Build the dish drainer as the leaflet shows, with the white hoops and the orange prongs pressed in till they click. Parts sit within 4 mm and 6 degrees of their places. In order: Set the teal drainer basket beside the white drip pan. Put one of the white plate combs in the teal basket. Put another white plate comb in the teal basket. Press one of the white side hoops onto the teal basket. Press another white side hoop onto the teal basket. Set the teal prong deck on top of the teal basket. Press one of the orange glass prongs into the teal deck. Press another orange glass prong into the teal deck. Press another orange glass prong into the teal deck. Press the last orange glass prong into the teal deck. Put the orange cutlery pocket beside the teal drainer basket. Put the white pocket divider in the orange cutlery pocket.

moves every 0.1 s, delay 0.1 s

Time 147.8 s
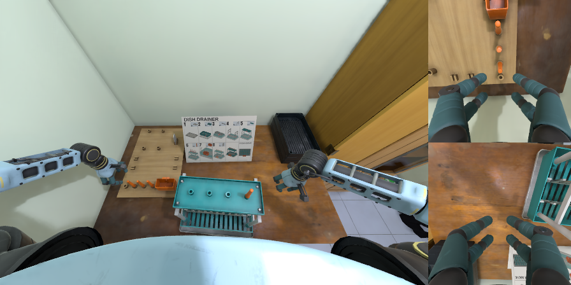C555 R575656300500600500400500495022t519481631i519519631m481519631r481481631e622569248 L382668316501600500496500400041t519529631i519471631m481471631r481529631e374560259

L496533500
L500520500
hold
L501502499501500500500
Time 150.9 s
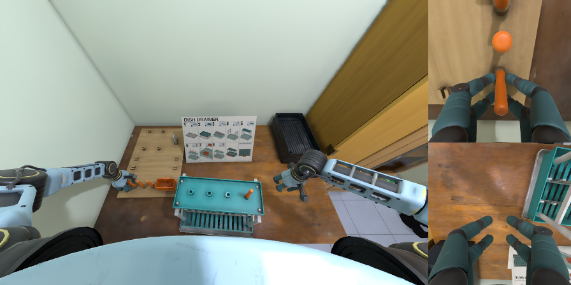C555 R575656300500600500400500495022t519481631i519519631m481519631r481481631e622570248 L380698315500600500501500400014t519517631i519486631m481490631r481506631e387580272

L500492499m500506500
L500488499t500487495i500520491m500519490r500480489
L501482499t500496500i500505500m500504499r500498499
L501476499t500496499i500507497m500511495r500490496
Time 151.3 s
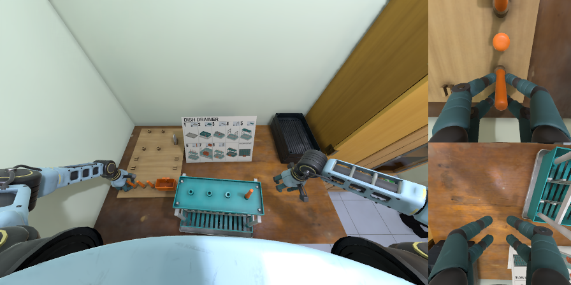C555 R575656300500600500400500495022t519481631i519519631m481519631r481481631e622570248 L380695315499600500501500400009t519514630i519489631m481494632r481505631e386578271

L501466499500501500500t500483492i500527484m500530481r500472481e484473493
L502455499500504500500t500471482i500542466m500543462r500458462
L507446499500506499500t500468478i500544460m500545454r500455454
L515440499500509499500t500469479i500544460m500545454
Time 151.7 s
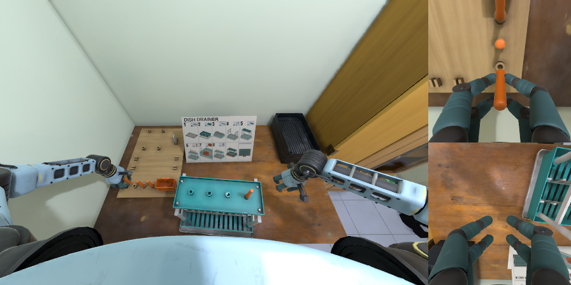C555 R575656300500600500400500495022t519481631i519519631m481519631r481481631e622570248 L380683315499600500498500400007t519513629i519489630m481495631r481504631e381570269

L525439500500511500500t500470480r500456455
L533440500499513500500
L541445501499514500500
L547449501499516500500
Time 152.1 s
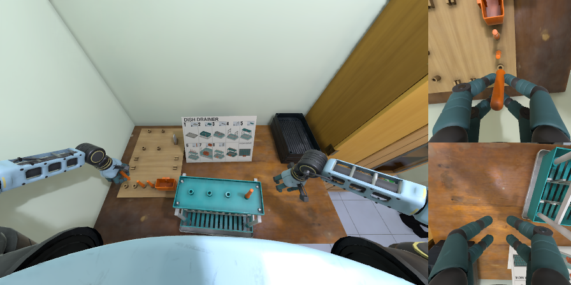C555 R575656300500600500400500495022t519481631i519519631m481519631r481481631e622570248 L388664316499600501486500401007t518512629i519489630m481495631r481504631e375559260

L552454501499517500500
L555458501500517500500
L558461501500518499500
L560465501499518499500
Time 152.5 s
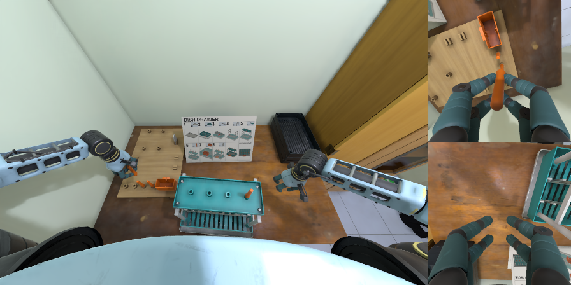C555 R575656300500600500400500495022t519481631i519519631m481519631r481481631e622570248 L405649316499600500467500405007t518512629i519489630m481495631r481504631e373556257

L562468501499519499500
L563470502499519500500e512498533
L563472501500519500500e516498537
L564474500500519500500e519496540
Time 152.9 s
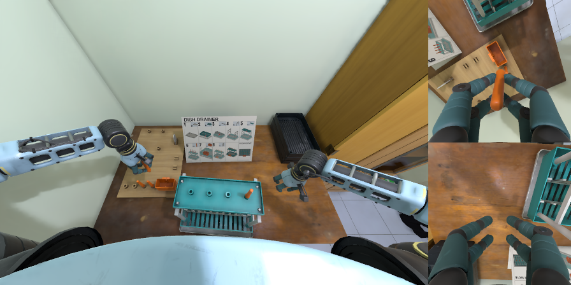C555 R575656300500600500400500495022t519481631i519519631m481519631r481481631e622570248 L426638317500600500448500415007t518512629i519489630m481495631r481504631e376556264

L564475498500519499500
L565475497500519499500
L564476495500519499500
L564476492500519500500
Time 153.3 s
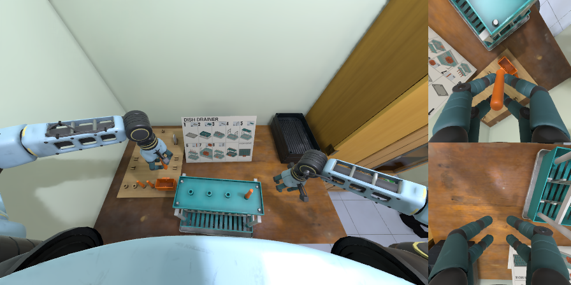C555 R575656300500600500400500495022t519481631i519519631m481519631r481481631e622570248 L447629317500600500430500428007t518512629i519489630m481495631r481504631e383555278

L564477489500519500500e538494541
L563478486500519500500
L563478481499518499500
L561479477499518499500
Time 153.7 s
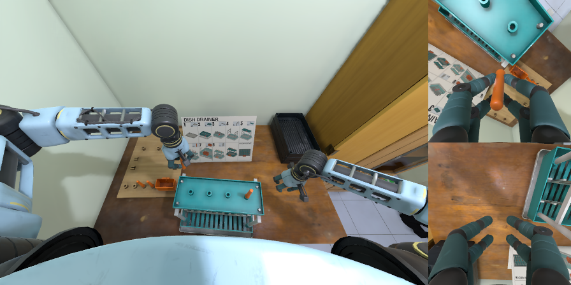C555 R575656300500600500400500495022t519481631i519519631m481519631r481481631e621569248 L469622313499600500416499445007t518512629i519489630m481495631r481504631e395553291

L560480473500517499500
L558483469500516499500t500471482i500545459e553493526
L558486466500515499500e554496522
L557491464500514499500e558499518
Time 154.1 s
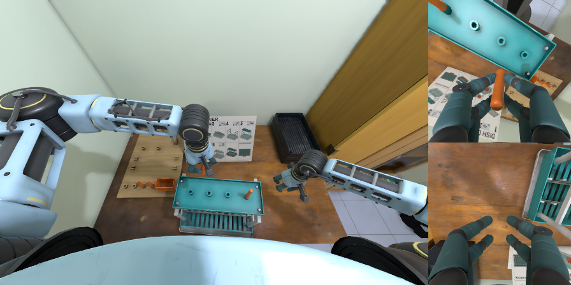C555 R575656300500600500400500495022t519481631i519519631m481519631r481481631e621569248 L489615305499600500407499463007t518512629i519489630m481495631r481504631e411551302

L553498466500513499500e555502514
L545507471500511499500
L534518478499509499500
L522527485499507499500
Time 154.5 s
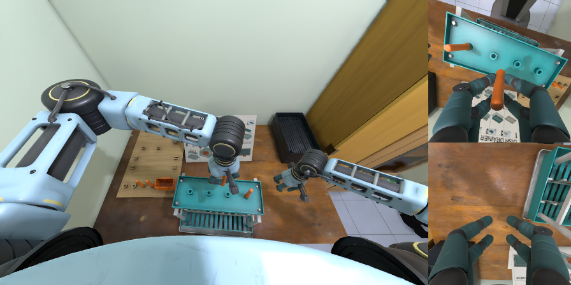C555 R575655300500600500400500495022t519481631i519519631m481519631r481481631e621569248 L506614294499600500403499477007t518512629i519489630m481495631r481504631e430550307

L511533491
L503532495500503499500
L500524498
L499513498
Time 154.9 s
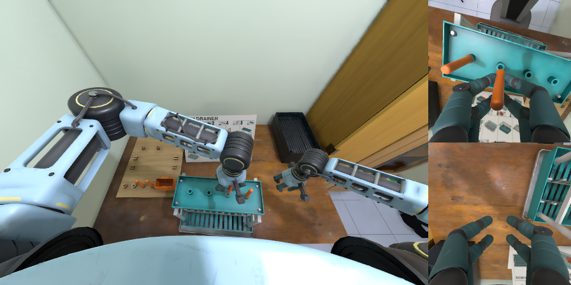C555 R575655300500600500400500495022t519481631i519519631m481519631r481481631e621569247 L511624291499600499402499482007t518512629i519489630m481495631r481504631e437556307

hold
hold
L499500499
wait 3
L498500499
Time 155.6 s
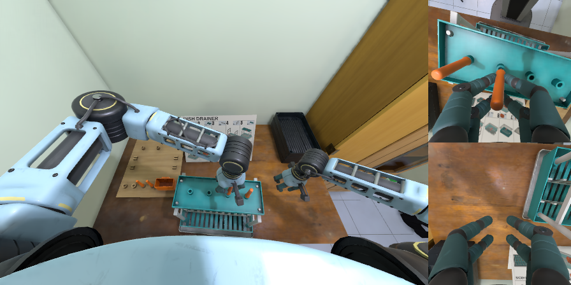C555 R575655300500600500400500495022t519481631i519519631m481519631r481481631e621569247 L511627291500600499402500482007t518512629i519489630m481495631r481504631e437557307

L497500499
hold
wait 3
L499501499500499498500
L499502499500499496500
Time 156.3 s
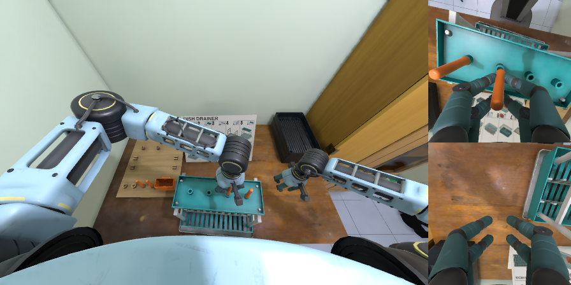C555 R575655300500600500400500495022t519481631i519519631m481519631r481481631e621569247 L510627291500600499402500482007t518512629i519489630m481495631r481504631e437557307

L498505499500499496500
L498507499500499496500i500545458
L498510499500500497500
L499511499
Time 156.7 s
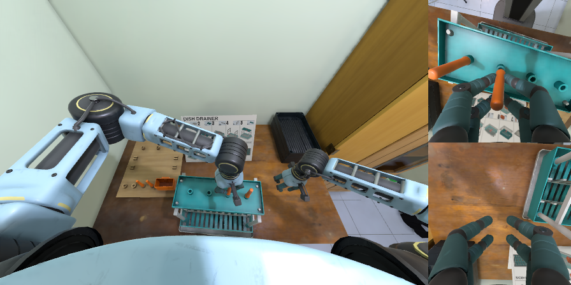C555 R575655300500600500400500495022t519481631i519519631m481519631r481481631e621569247 L510628291504600499402504481007t518512629i519489630m481495631r481504631e435559307

hold
L499504499
hold
hold
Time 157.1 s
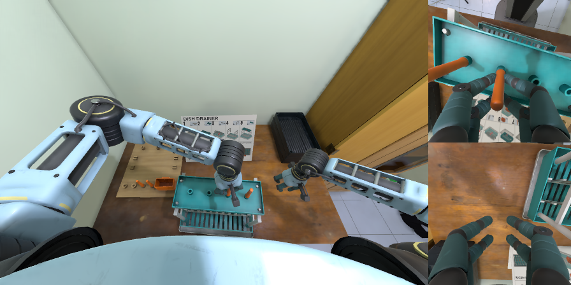C555 R575655300500600500400500495022t519481631i519519631m481519631r481481631e621569247 L510631291505600499402505481007t518512629i519489630m481495631r481504631e434560307

hold
L499501499t500470481i500546455m500546452r500455453
L499503499
L499506499
L499507499
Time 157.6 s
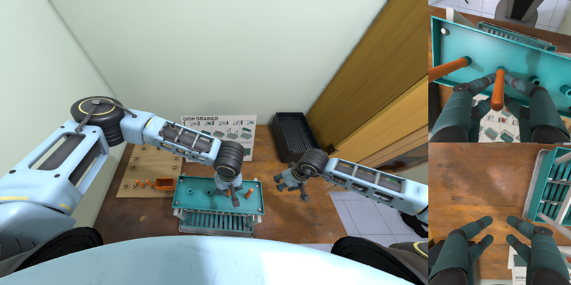C555 R575655300500600500400500495022t519481631i519519631m481519631r481481631e621569248 L510632291505600499402505481007t518512629i519489630m481495631r481504631e434561307

L499509499
L499511499
L499513500t500469479i500545458r500455452
L499515500
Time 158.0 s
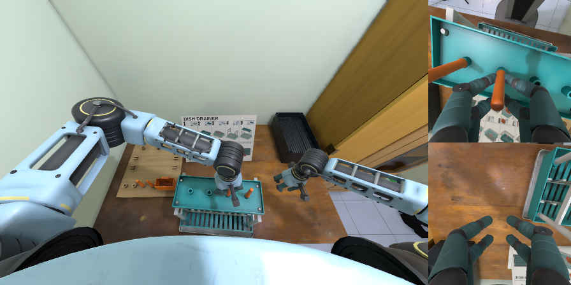C555 R575655300500600500400500495022t519481631i519519631m481519631r481481631e622569248 L511633292506600499402505481006t518513629i519490630m481495631r481504631e434561307

L498515500
L498515500
hold
L499513500
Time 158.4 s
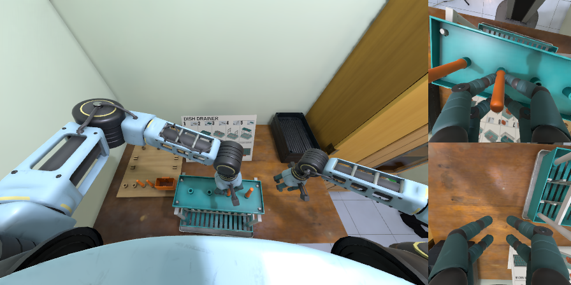C555 R575655301500600500400500495022t519481631i519519631m481519631r481481631e622569249 L511633292506600498402506481006t518512628i519490629m481495631r481504631e434562307

L499510500
L499506500
L499502500
L499499500
L499497500
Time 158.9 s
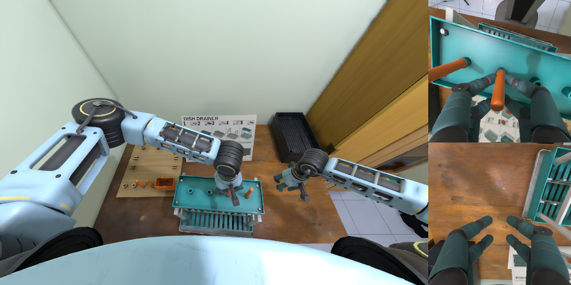C555 R575655300500600500400500495022t519481631i519519631m481519631r481481631e621569248 L511633292506600498402505481007t518513628i519490629m481495631r481504631e434562307

L498496499
hold
L499497499
L499498499
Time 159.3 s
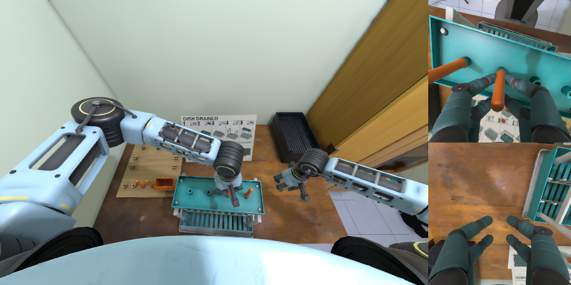C555 R575655300500600500400500495022t519481631i519519631m481519631r481481631e621569247 L510632291505600499402505481007t518513628i519490629m481495631r481504631e434561306

hold
hold
L499501499t500475486i500538472m500539466r500461467
L499502499t500491496i500515493m500516491r500484491
L499502499t500501500i500499500m500499500r500501500
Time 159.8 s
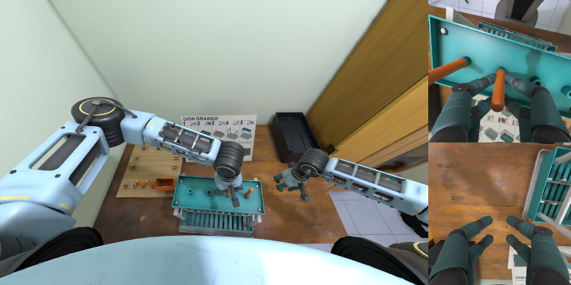C555 R575655300500600500400500495022t519481631i519519631m481519631r481481631e621569247 L510632291505600499402505481007t518513628i519489630m481495631r481504631e434561306

L499502499t500503500i500497500m500497500r500503500
Lt500504500i500495500m500496500r500505500
Lt500514501i500487500m500482499r500518499
Lt500515503r500517500
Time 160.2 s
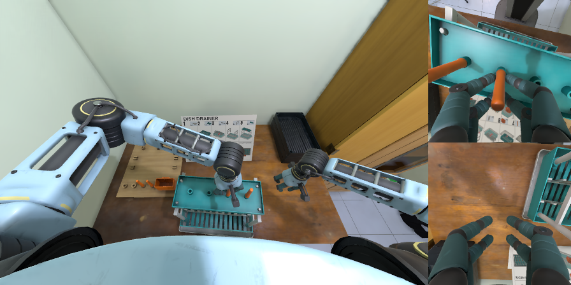C555 R575655300500600500400500495022t519481631i519519631m481519631r481481631e621569248 L510633291505600499402505481016t518517628i519485630m481491632r481509631e434561306

Lt501508502i500492501
Lt501498501
Lm500498500r500503500
L499495499t500501500i500496500m500495500r500505500
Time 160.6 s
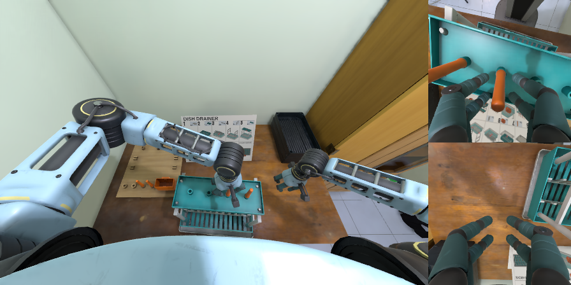C555 R575655300500600500400500495022t519481631i519519631m481519631r481481631e621569247 L510633291505600499402505481035t519526631i519475631m481475631r481524631e434561306

L499486499i500496500m500496500
L499473499
L499459499e496477503
L499451499t500501500
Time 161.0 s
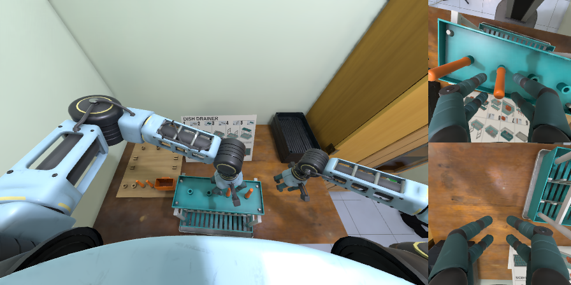C555 R575655300500600500400500495022t519481631i519519631m481519631r481481631e621569247 L510627291505600499402505481041t519528631i519471631m481472631r481528631e434560307

L498448499
L496454500500499500500
L490465503500497500500
L481479508500495501500
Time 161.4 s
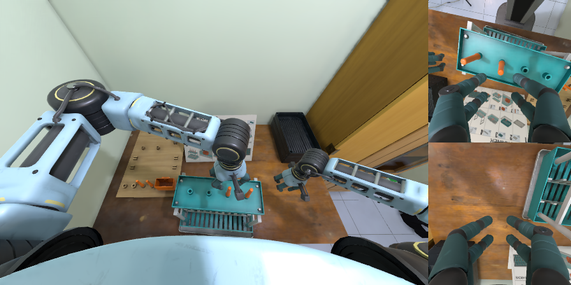C555 R575655300500600500400500495022t519481631i519519631m481519631r481481631e621569247 L510611291506600500402506480042t519529631i519471631m481471631r481529631e432551307

L470494514500492501500
L460507520500490501500
L452519523500487500500
L447526524500485501500
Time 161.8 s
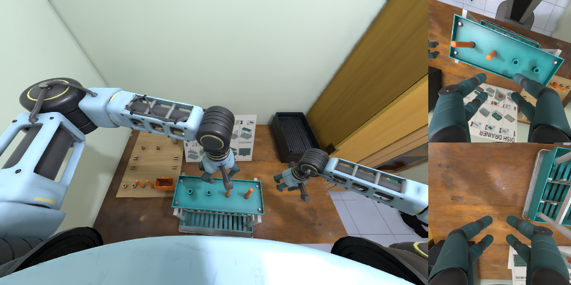C555 R575655300500600500400500495022t519481631i519519631m481519631r481481631e621569247 L500609297505600500404505471042t519529631i519471631m481471631r481529631e423549306

L444529523500483501500
L442529521500482501500e449508474
L440528518500481501500e451507470
L439526515500481501500e454505467
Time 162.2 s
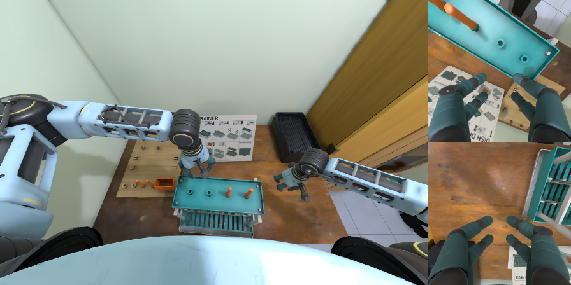C555 R575655300500600500400500495022t519481631i519519631m481519631r481481631e622569247 L482619305505600501412505453042t519529631i519471631m481471631r481529631e406553299

L437525512500480502500e456504464
L436522510500479502500
L435521508500478501500
L435520506500478501500
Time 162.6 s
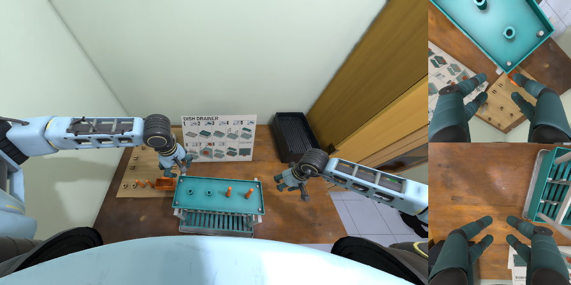C555 R575655300500600500400500495022t519481631i519519631m481519631r481481631e622569247 L461627310504600501425503434042t519529631i519471631m481471631r481529631e390555287

L435519505500478501500
L434518504500479502500
L434518503500479502500
L435520503500479502500
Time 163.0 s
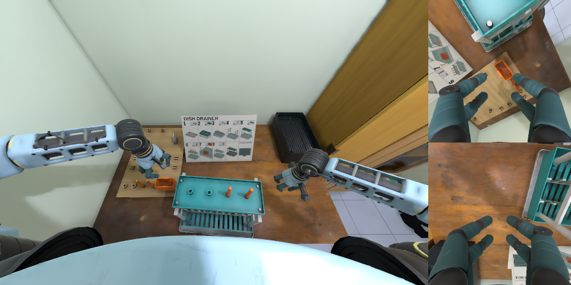C555 R575655300500600500400500495022t519481631i519519631m481519631r481481631e622569248 L440634312503600502444503417042t519529631i519471631m481471631r481529631e379556272

L436522503500479501500
L437525503500479501500
L438529503499480501500
L441533503499481501500
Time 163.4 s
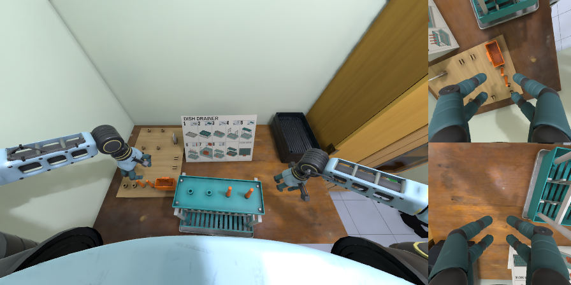C555 R575655300500600500400500495022t519481631i519519631m481519631r481481631e622569248 L418641314502600501465502406042t519529631i519471631m481471631r481529631e374555259

L444538502500482501500
L450544502500483501500
L457550501500484501500e505510514
L467553501500485501500e508512521
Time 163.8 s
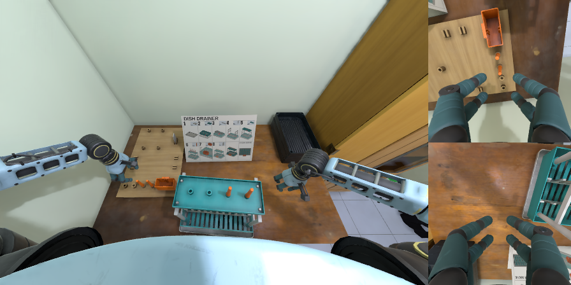C555 R575655300500600500400500495022t519481631i519519631m481519631r481481631e622569248 L400655315501600500486500401042t519529631i519471631m481471631r481529631e373556256

L478553501500488501500
L488547500501491501500
L496538500501495501500
L499526499
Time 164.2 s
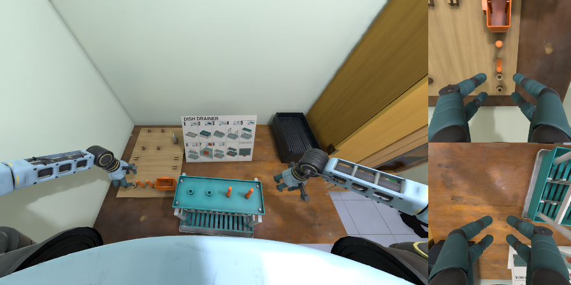C555 R575655300500600500400500495022t519481631i519519631m481519631r481481631e622569247 L392672315500600500499500400042t519529631i519471631m481471631r481529631e376561263

L501514499
hold
hold
hold
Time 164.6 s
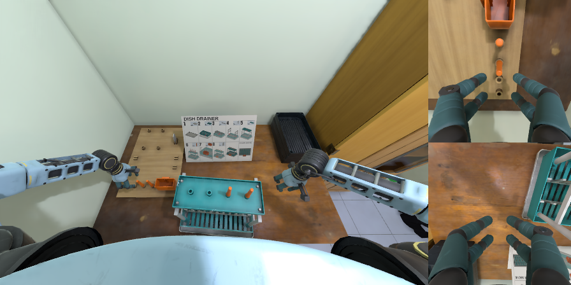C555 R575655300500600500400500495022t519481631i519519631m481519631r481481631e622569248 L392677315500600500500500400042t519529631i519471631m481471631r481529631e378565266

hold
hold
hold
L502499499
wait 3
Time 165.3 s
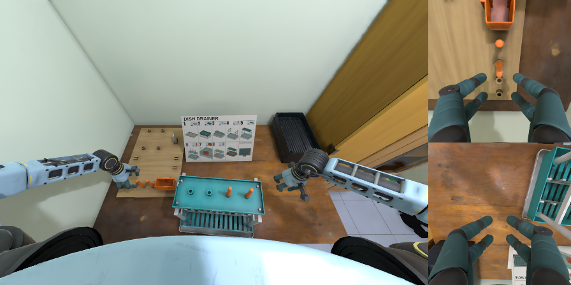C555 R575655300500600500400500495022t519481631i519519631m481519631r481481631e622569248 L393677315500600501500501400042t519529631i519471631m481471631r481529631e378565266

hold
L500508500t500495500i500505500m500505500r500494500
L500518500
L500529500499500500500t500495500i500505500m500505500r500494500
L500535500t500496500i500505500m500505500r500494500
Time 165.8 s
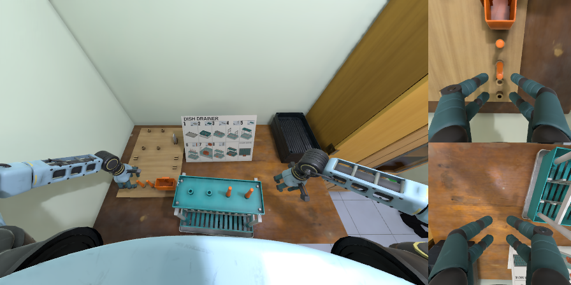C555 R575655300500600500400500495022t519481631i519519631m481519631r481481631e622569248 L393681315500600500500500400034t519525631i519475631m481475631r481524631e379566268

L501536500t500496500i500505500m500505500r500494500
L501533499t500496500i500505500m500505500r500494500
L501526498t500496500i500505500m500505500r500494500
L500517498t500496500i500505500m500505500r500494500
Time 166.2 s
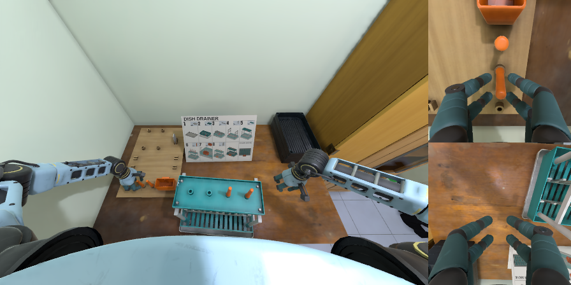C555 R575655300500600500400500495022t519481631i519519631m481519631r481481631e622569247 L393693315500600499500499400023t519520631i519480631m481480631r481517631e384574272

L500509499t500496500i500505500m500505500r500494500
Lt500496500i500505500m500505500r500494500
Lt500496500i500505500m500505500r500494500
Lt500496500i500505500m500505500r500494500
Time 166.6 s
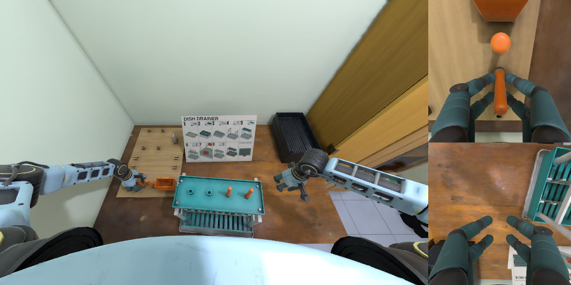C555 R575655300500600500400500495022t519481631i519519631m481519631r481481631e622569248 L393696315500600500500500400013t519515631i519486631m481486631r481511631e387577274

Lt500501500i500499500m500505500r500494500
Lt500501500i500499500m500505500
Lm500505500
Lm500505500
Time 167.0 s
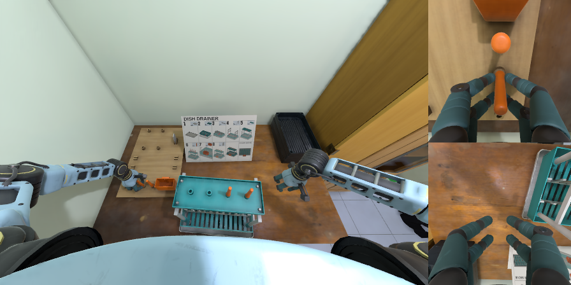C555 R575655300500600500400500495022t519481631i519519631m481519631r481481631e622569248 L393696315500600500500500400014t519515631i519485631m481491631r481505632e387577274

L500498499t500492497i500512495m500511495r500488494
L500496499t500479490i500532482m500529481r500469479
L500492499t500470481i500543467m500540464r500458461
L500488499r500458462e495490500
L500483500t500471482i500542466m500540464r500458461
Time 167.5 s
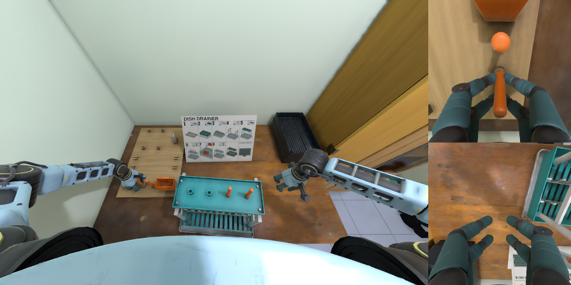C555 R575655300500600500400500495022t519481631i519519631m481519631r481481631e622569247 L393695315500600500500500400007t519512630i519489630m481494631r481504631e386576273

L500477499i500542465m500540464r500458460
L501468499500501500500i500543464m500540463r500457459
L502457499500503500500t500470480i500545461m500542459r500456455
L506447500500507500500i500545460
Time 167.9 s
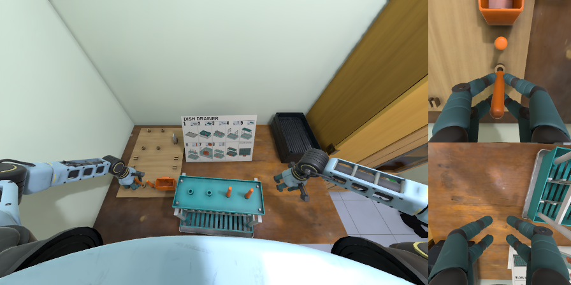C555 R575655300500600500400500495022t519481631i519519631m481519631r481481631e622569247 L393688315500600500500500400007t519512629i519489630m481495630r481504631e383571271

L511440500500510500500
L519438501500514499500
L528439501500516499500
L535443502500518500500
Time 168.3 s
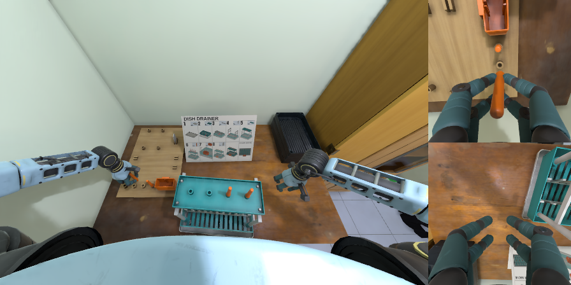C555 R575655300500600500400500495022t519481631i519519631m481519631r481481631e622569248 L396670316500600500490500401007t519512629i519489630m481495630r481503631e376562264

L542446503499519500500
L547451504499520500500
L551455504499520500500e504492514
L555459503499521500500
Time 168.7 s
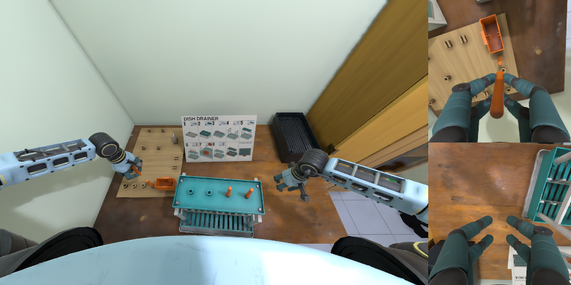C555 R575655300500600500400500495022t519481631i519519631m481519631r481481631e622569248 L409651317500600500470500405007t519512629i519489630m481495630r481503631e374557261

L557462503500522500500
L559465503500523500500
L560467502500523499500
L560469499499523499500
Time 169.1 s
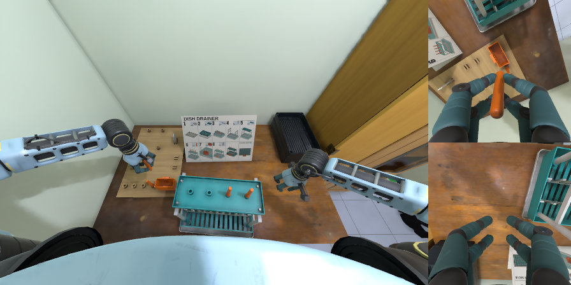C555 R575655300500600500400500495022t519481631i519519631m481519631r481481631e622569248 L427638318500600500447500415007t519512629i519489630m481495630r481503631e377555268

L560469495499523499500e523494537
L560470491500522500500e526491538
L559470486500522500500
L558471481500521500500
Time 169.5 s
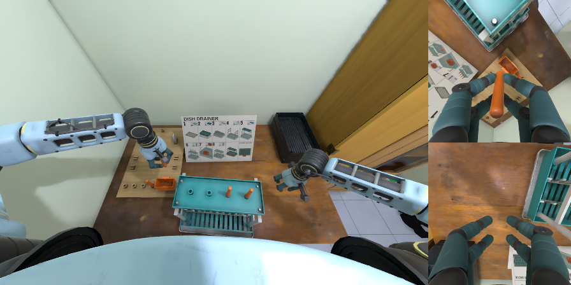C555 R575655300500600500400500495022t519481631i519519631m481519631r481481631e622569247 L448628317500600500426500432007t519512629i519489630m481495630r481503631e384554280

L557472476500521499500
L555473471500521499500
L553475467500520499500
L552480464499518499500e541492530
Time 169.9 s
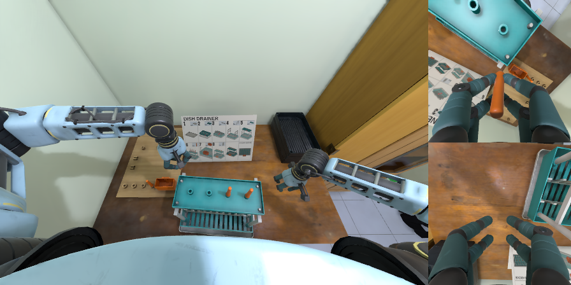C555 R575655300500600500400500495022t519481631i519519631m481519631r481481631e622569247 L467618311500600500412500452007t519512629i519489630m481495630r481503631e394551291

L552485463499517500500e547492529
L548494465499515500500
L541504471500512499500
L530515478500509499500
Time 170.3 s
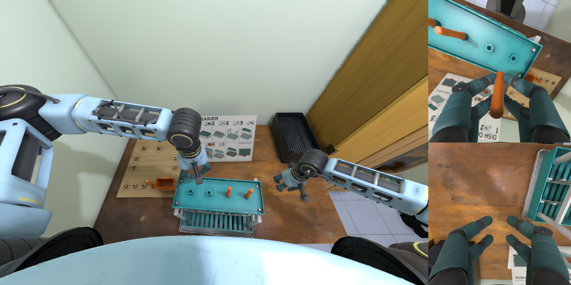C555 R575655300500600500400500495022t519481631i519519631m481519631r481481631e621569248 L484614299499600500404499471007t519512629i519489630m481495630r481503631e409549301

L518527485500507499500
L509532491499506499500
L503531495
L500523497t499470481i501545459
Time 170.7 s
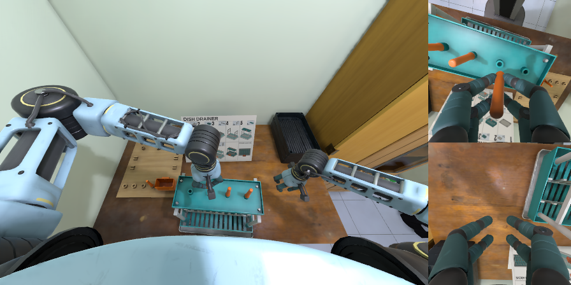C555 R575655300500600500400500495022t519481631i519519631m481519631r481481631e621569248 L492621293499600500402499480007t519512629i519489630m481495630r481503631e418553304

L499513498
hold
hold
L499500499
